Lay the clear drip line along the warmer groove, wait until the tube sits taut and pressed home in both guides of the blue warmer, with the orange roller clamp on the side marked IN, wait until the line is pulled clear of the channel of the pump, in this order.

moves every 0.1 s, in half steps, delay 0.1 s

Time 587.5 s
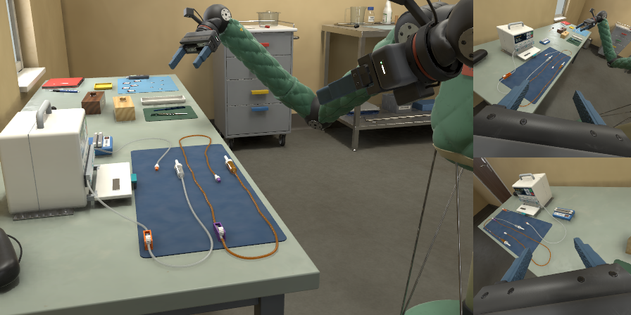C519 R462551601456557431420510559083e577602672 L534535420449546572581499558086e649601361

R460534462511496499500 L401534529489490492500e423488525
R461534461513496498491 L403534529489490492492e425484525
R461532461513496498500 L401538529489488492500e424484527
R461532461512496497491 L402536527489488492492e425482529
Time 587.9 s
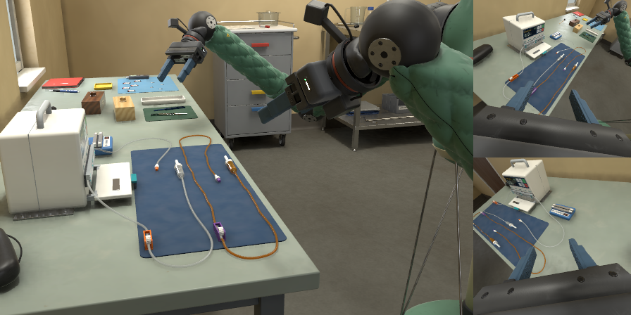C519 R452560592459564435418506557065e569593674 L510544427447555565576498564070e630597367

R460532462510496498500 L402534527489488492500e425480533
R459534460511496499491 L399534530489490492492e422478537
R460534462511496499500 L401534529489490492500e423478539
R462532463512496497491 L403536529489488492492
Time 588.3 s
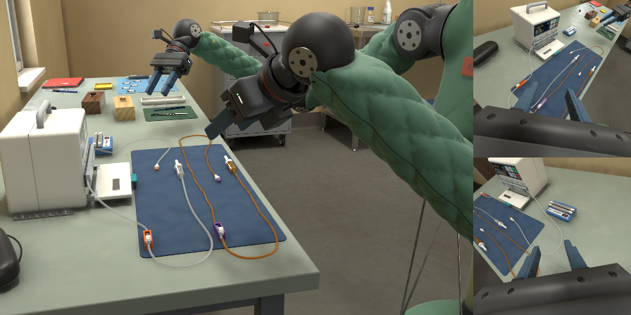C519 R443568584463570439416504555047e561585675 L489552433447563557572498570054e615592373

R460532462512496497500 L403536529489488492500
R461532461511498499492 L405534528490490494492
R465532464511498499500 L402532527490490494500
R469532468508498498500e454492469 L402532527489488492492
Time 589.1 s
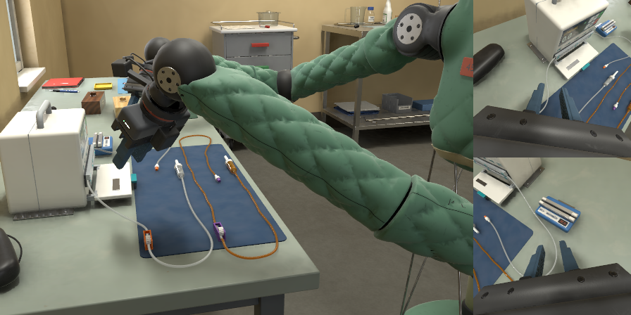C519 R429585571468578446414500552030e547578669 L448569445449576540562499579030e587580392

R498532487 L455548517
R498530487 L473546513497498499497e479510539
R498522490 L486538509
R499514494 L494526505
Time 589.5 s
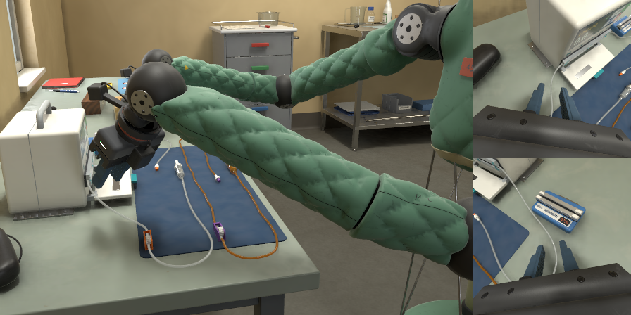C519 R428592568467578446414500552030e547581667 L441579449450578538560500580027e583581399

R501506497 L498512501
L500502500
R503496501
L503496501
hold
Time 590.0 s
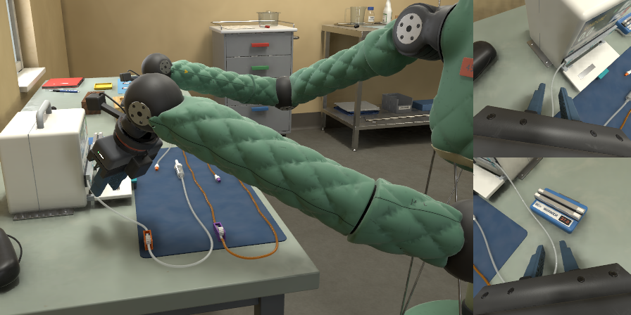C519 R427593568467578446414500552030e547582666 L440581449450578538560500580027e583581399

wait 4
R504492500 L505492497
hold
hold
R504496500
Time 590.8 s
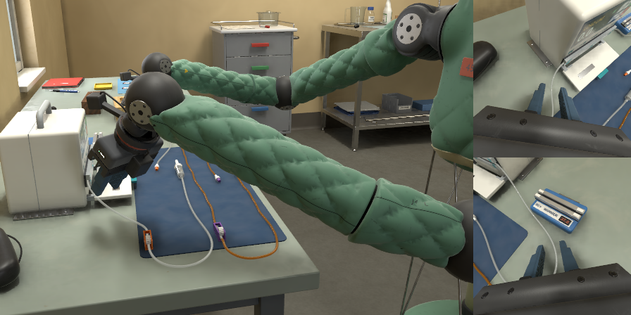C519 R428593568467578446414500552030e547581666 L441581449450578538560500580027e584581399

hold
R503496501500500500490
R501500502
R501504502
R501506502
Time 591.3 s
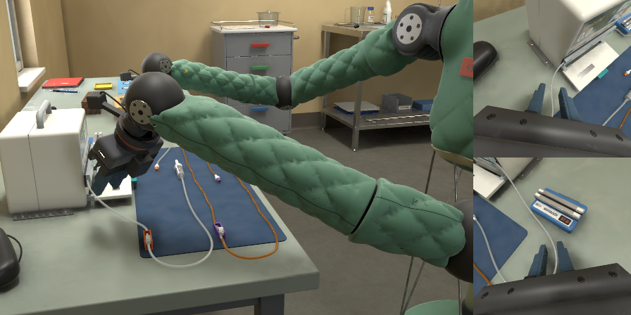C519 R428593568467578446414500552020e547581667 L441581449450578538560500580027e584581399

R500508500500500500497
R500508500
R502508499
R503508501
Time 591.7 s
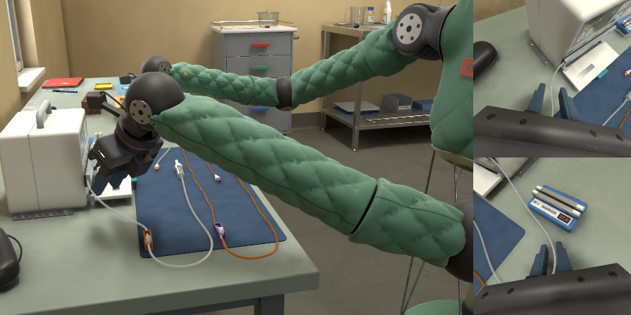C519 R427595568467578446414500552017e547582666 L441581449450578538560500580027e584581399

R503496501
hold
hold
R504496500
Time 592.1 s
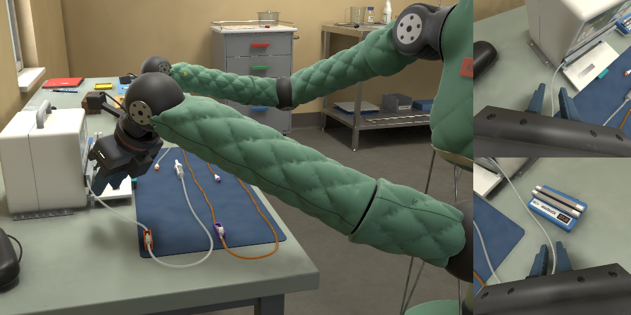C519 R427595568467578446414500552017e547582666 L441581449450578538560500580027e584581399

hold
hold
R503496501500500500490
hold
hold
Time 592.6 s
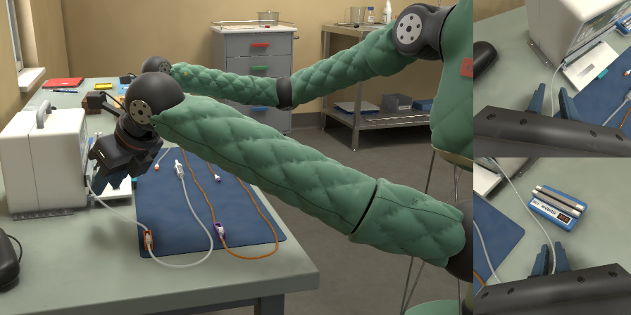C519 R427595568467578446414500552004e547582666 L441581449450578538560500580027e584581399

R504496498500500500497
hold
R503496501500500500506
R501490502502496504500
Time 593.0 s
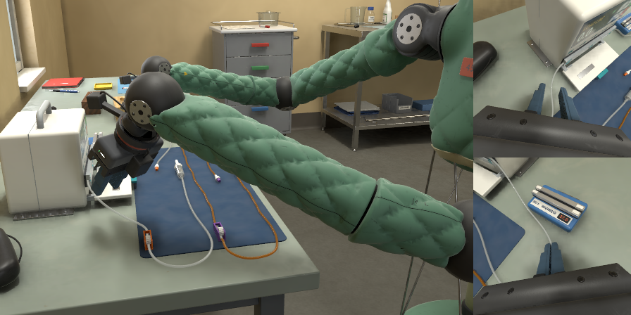C519 R427595568468578446414500552001e547582666 L441581449450578538560500580027e584581399

R497482504503490507500
R493470503506482513500
R487458506508474516497
R486452507511470519500
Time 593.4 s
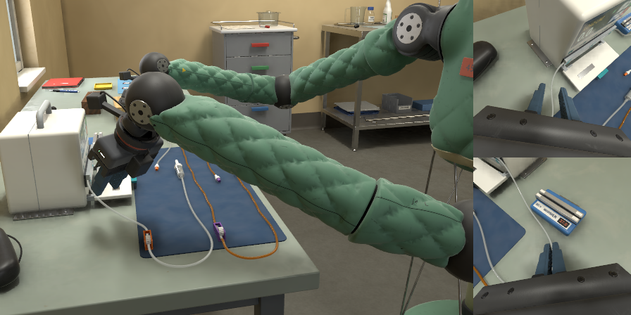C519 R425590569468577445409491541003e545579666 L441581449450578538560500580027e584581399

R484454508511468519505
R479466508509468520506
R471476505510468522500
R466490503510470522500
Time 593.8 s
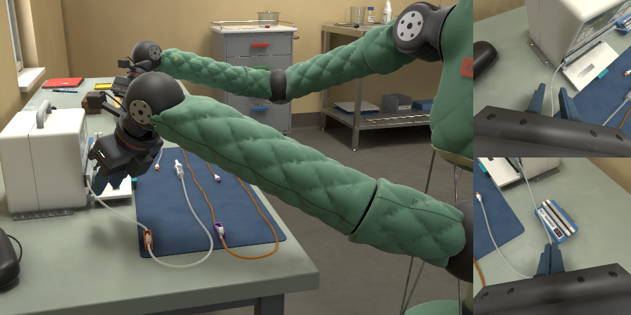C519 R420584570470577444405476518004e541576664 L441581449450578538560500580027e584581399

R463496502510468522497
R463498502509468520500
R461498503510468522506
R465498501511472519500
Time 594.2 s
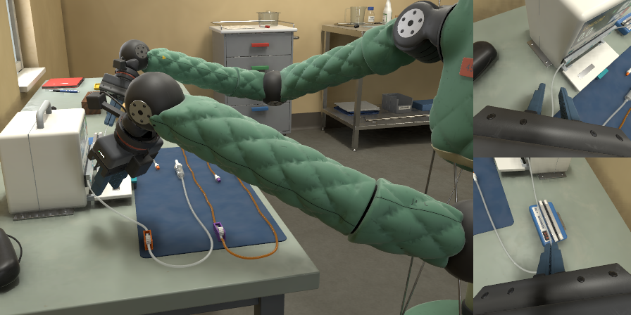C519 R412584571472577443408461493001e535576659 L441581449450578538560500580027e584581399

R472496502510478515500e472514460
R483496501505486511500
R496496500502494504497
hold
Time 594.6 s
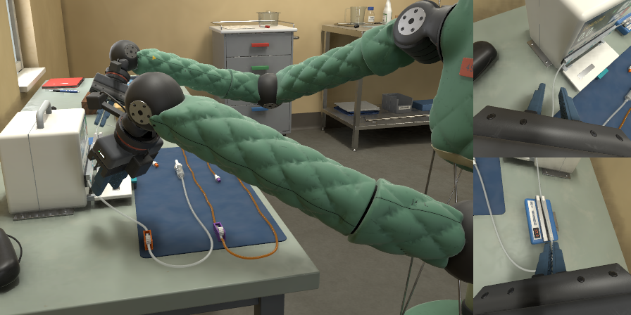C519 R407584571472577443413455481004e532577655 L441581449450578538560500580027e584581399

hold
R503496501501502502505
hold
hold
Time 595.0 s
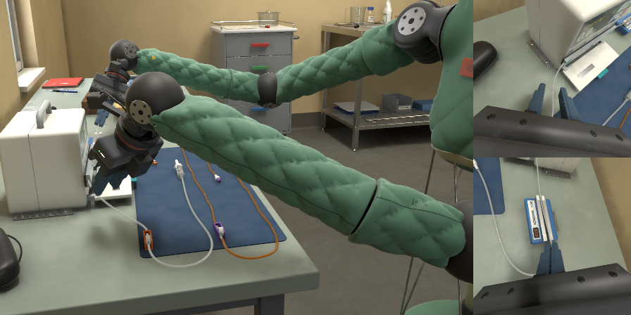C519 R407584571472578443413455481003e532577655 L441581449450578538560500580027e584581399

hold
hold
hold
hold
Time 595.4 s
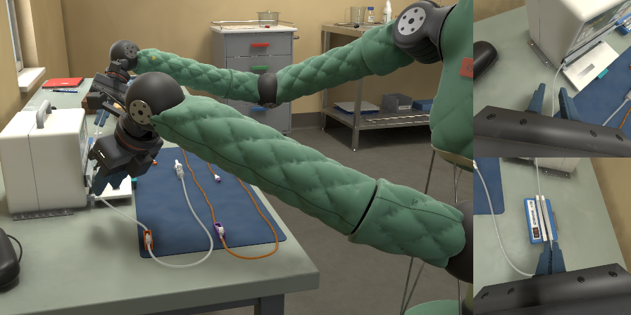C519 R407584571472578443413455481003e532577655 L441581449450578538560500580027e584581399

hold
hold
hold
R502502504
R502508508
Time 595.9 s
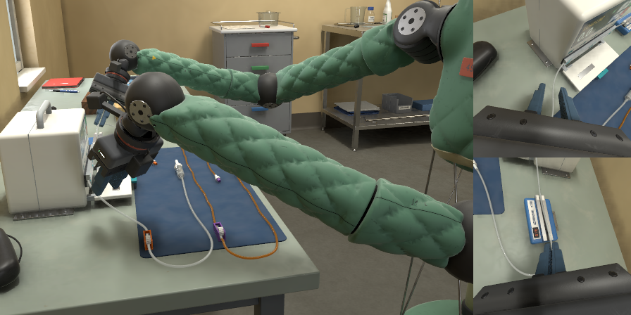C519 R407584571472577443413455481003e532577655 L441581449450578538560500580027e584581399

R502514508
R503516505
R503518501
R502516499
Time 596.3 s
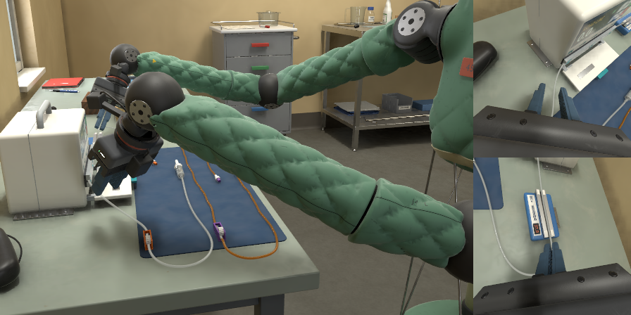C519 R407588573472577443413455481003e533578656 L441581449450578538560500580027e584581399

R504516498
R504516498
R504512498
R502510499
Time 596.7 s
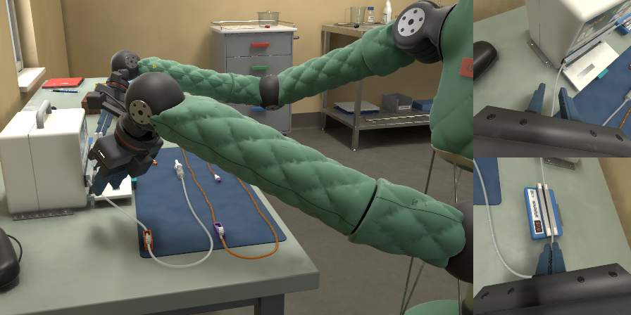C519 R407592572472577443413455481003e534579656 L441581449450578538560500580027e584581399

R503504501500500500500
hold
hold
hold
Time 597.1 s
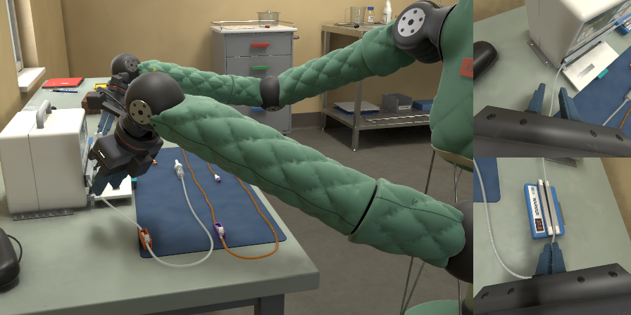C519 R407594572472577443413455481003e534580656 L441581449450578538560500580027e584581399

hold
hold
hold
R502496499500500500513
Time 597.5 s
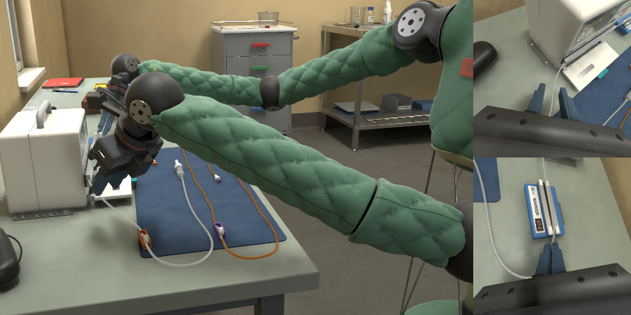C519 R407594572472577443413455481003e534580656 L441581449450578538560500580027e584581399

hold
hold
hold
hold
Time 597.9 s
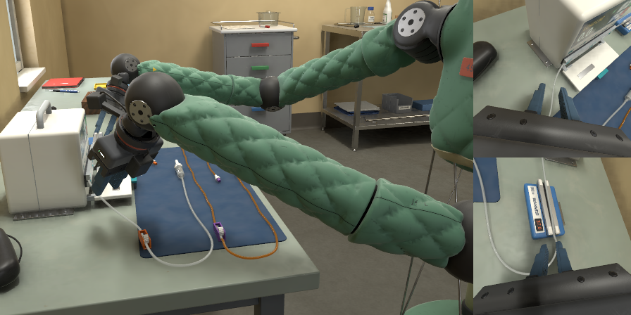C519 R407594572472577443413455481016e534580655 L441581449450578538560500580027e584581399

hold
R506486504
R509476509
R510456517
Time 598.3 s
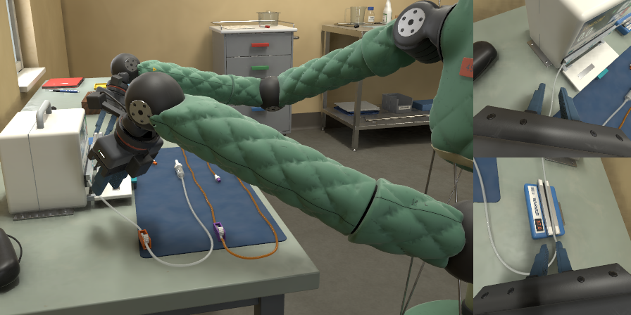C519 R407592573472577443413455481016e535579656 L441581449450578538560500580027e584581399

R513442518500500500506
R514434507e488490493
R516442483
R518462449
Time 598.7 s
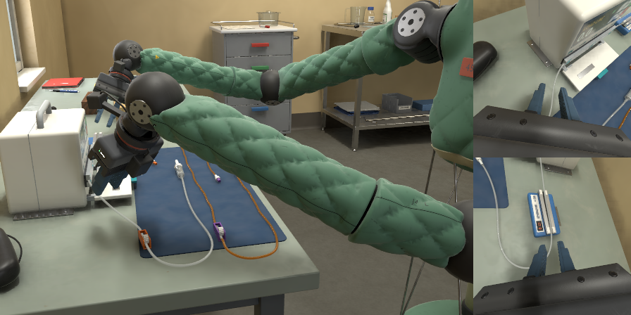C519 R409583575472577443413455482022e535575659 L441581449450578538560500580027e584581399

R519480420
R522492401
R523494396 L504496498
R523496396e468532438
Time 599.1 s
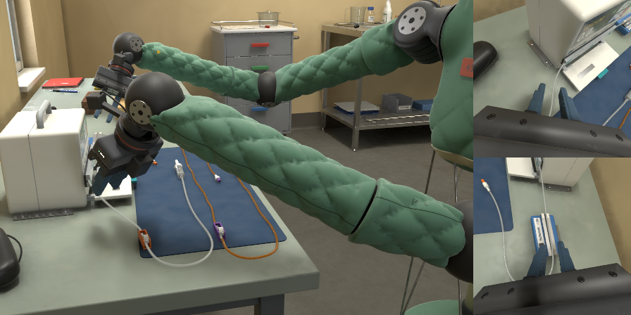C519 R412578561472578443413455481022e531576653 L441581449450578538560500580027e584581399

R522498401e472536436 L504496500
R517506414 L503496501
R508514434
R500524453
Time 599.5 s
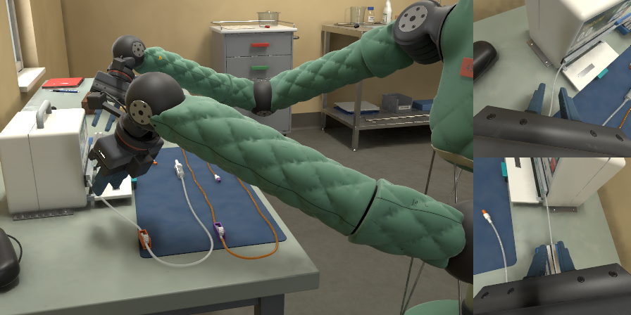C519 R416579541472578443413455481022e526582643 L441581449450578538560500580027e584581399

R494528469
R495526480
R496516487
R499506494
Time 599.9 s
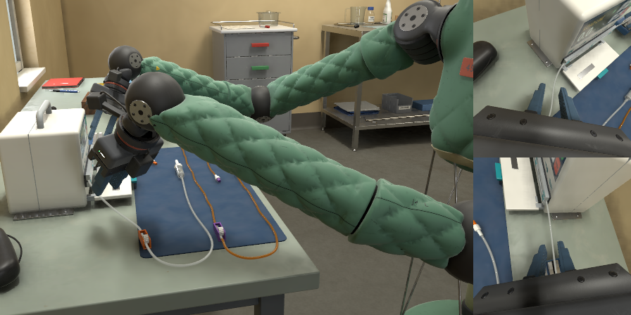C519 R415585533472578443413455481022e524585638 L441581449450578538560500580027e584581399

hold
hold
R503494501500500500478
hold
R502496499
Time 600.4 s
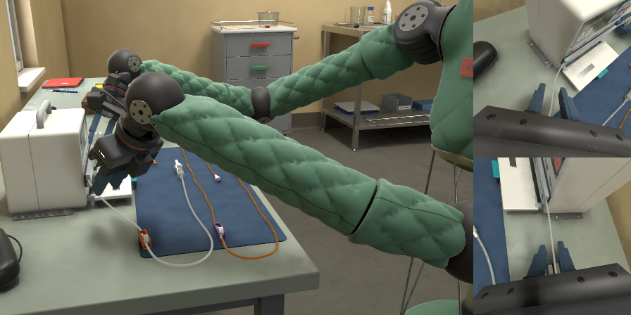C519 R415586532472577443413455481022e524585637 L441581449450578538560500580027e584581399

hold
hold
R504502498
R504512498
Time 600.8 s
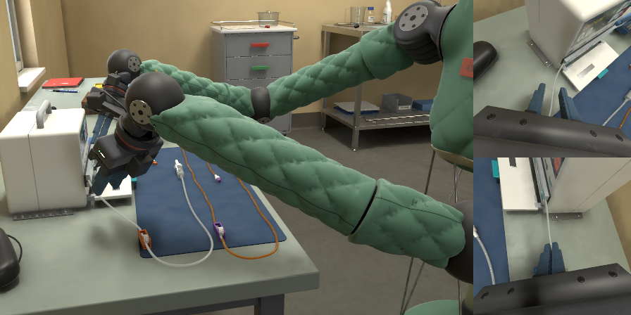C519 R415586532472577443413455481002e524585637 L441581449450578538560500580027e584581399

R504518498
R504520500
R503518501
R502516499
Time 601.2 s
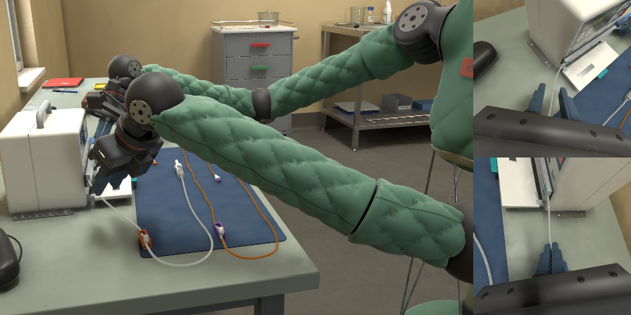C519 R415590532472577443413455481002e525587638 L441581449450578538560500580027e584581399

R503512496
R505508496
R503502496
hold
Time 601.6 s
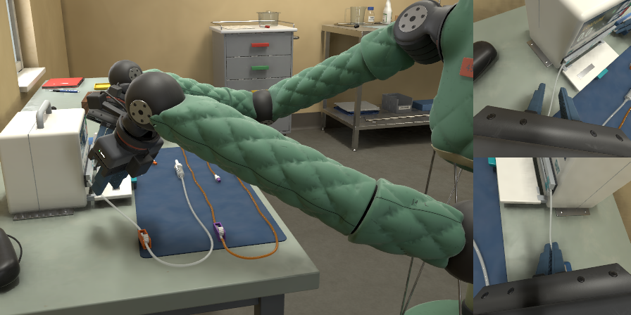C519 R415593532472577443413455481002e525588638 L441581449450578538560500580027e584581399

hold
hold
R504500498500500500514
hold
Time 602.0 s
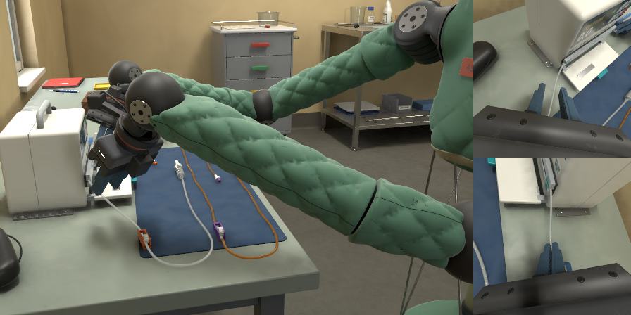C519 R415593532472577443413455481002e525588638 L441581449450578538560500580027e584581399

hold
hold
hold
hold
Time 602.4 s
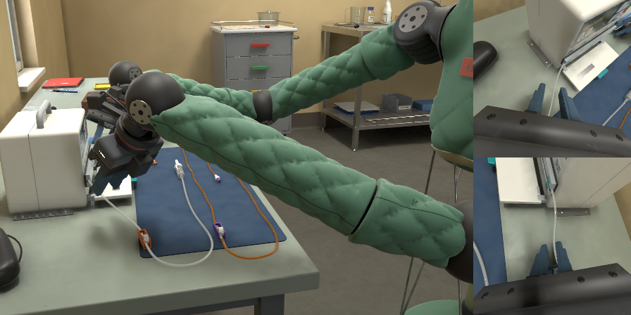C519 R415594532472577443413455481016e525588638 L441581449450578538560500580027e584581399

R506490499500500500503e497510484
R512476501 L501498502
R520456506500500500506 L500502504
R529438515 L498504505
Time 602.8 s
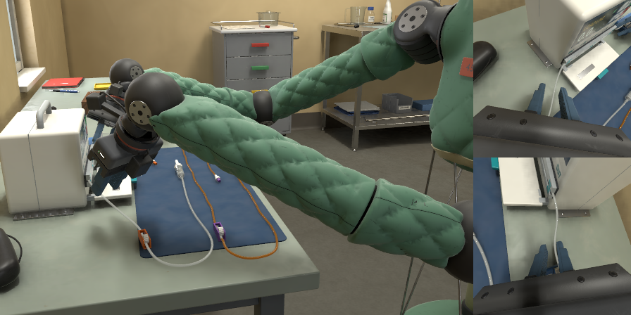C519 R416591532472578443413455481025e526588638 L440581449450578538560500580027e584581399

R525438534 L497506508
R510458562 L495508509
R494476589 L495510509
R484490605e522484541 L495508507
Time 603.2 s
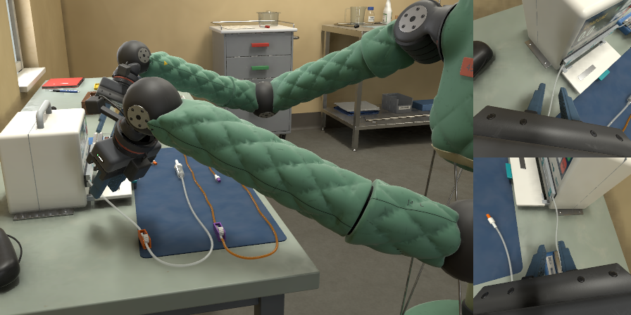C519 R419581541472578443413455481025e527582645 L439583451450578538560500580027e583582400

R479494614e523486540 L495508509
R479496614e522484536 L497506508
R478500602 L496506506
R476512580 L495508504
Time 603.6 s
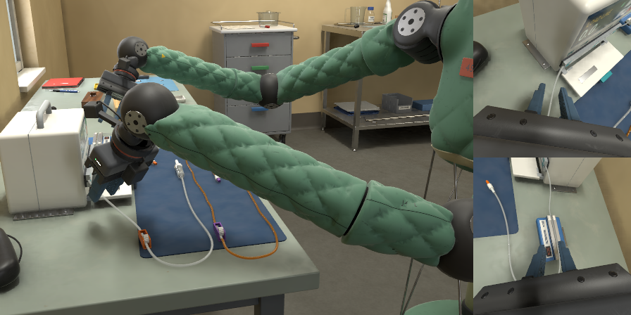C519 R415581564472577443413455481025e533577656 L438585452450578538560500580027e582582402

R476530547 L495510507
R477540517 L495508507
R479542501501500502500 L497504508
R485530496 L500502504
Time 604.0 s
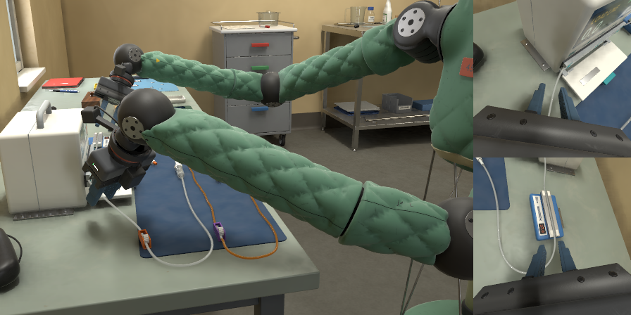C519 R409589573473577443413455481025e535577657 L436588454450578538560500580027e581583404

R494516496 L502500504
hold
hold
R503494501500500500475 L502496499500500500472
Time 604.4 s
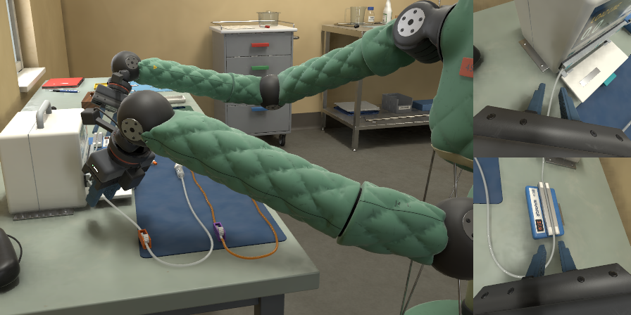C519 R408592573472577443413455481025e534578656 L436589455450578538560500580027e581583404

L502496499
R502496499
hold
hold
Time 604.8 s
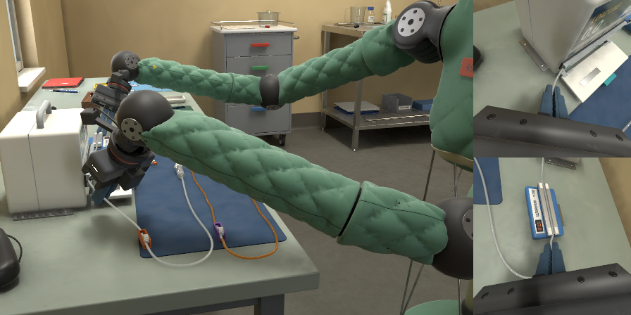C519 R407592572472577443413455481002e534578656 L436589455450578538560500580002e581583404

hold
R503498501
R501502502
R497506504 L504496498
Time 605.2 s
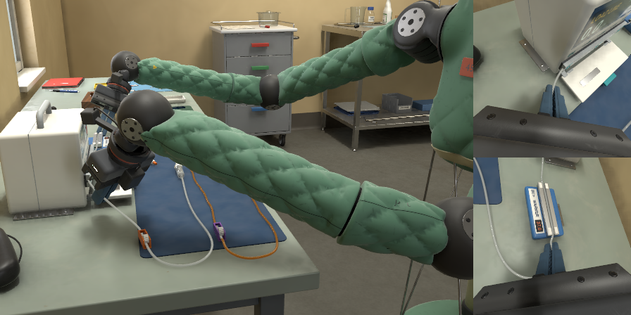C519 R407592572472577443413455481002e534579656 L436589455450578538560500580002e581583404

R497506508
R496506511 L503496496
R496504515 L502496495
R497502517 L504496494
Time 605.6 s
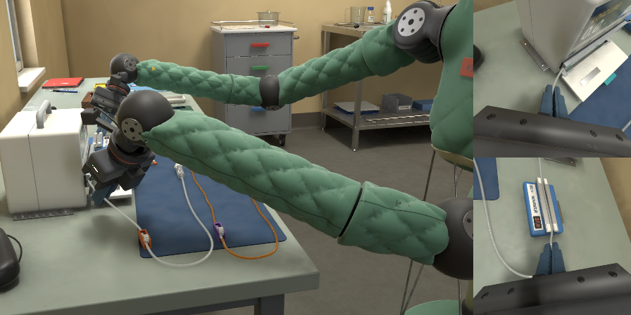C519 R406594574472577443413455481002e534579656 L436589454450578538560500580002e581583404

R499496516 L505496493
R500492513
R499486512
R501482511 L503498496
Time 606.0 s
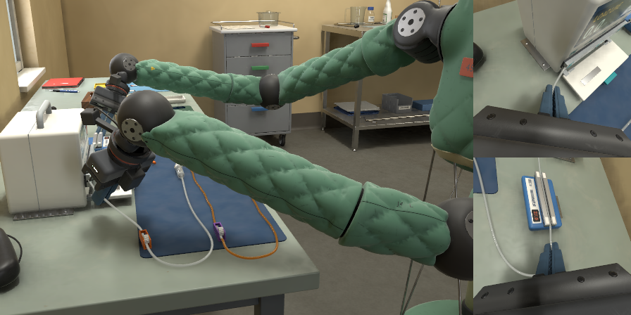C519 R405593577473577443413455481002e534578657 L436588453450578538560500580002e581583403

R502482508e490506485
R501484506
hold
R502492504
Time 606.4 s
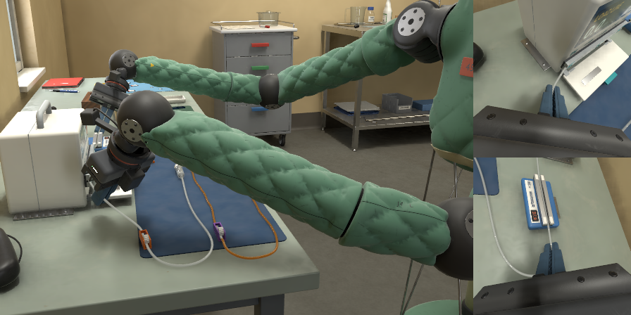C519 R405591578473577443413455481002e534578656 L436589453450578538560500580002e581583403

hold
hold
R504496498500500500500
hold
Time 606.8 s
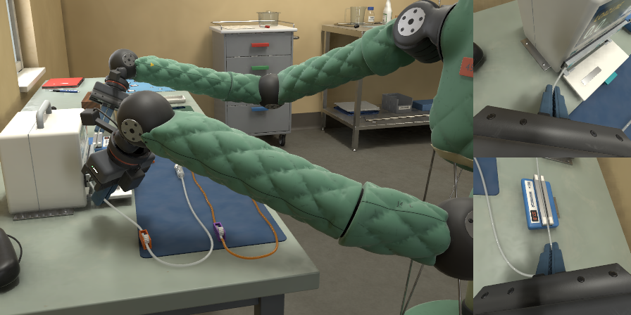C519 R405591577473577443413455481002e534578656 L436589453450578538560500580002e581583403

hold
hold
R502494504501500502516 L504496498500498500520
hold
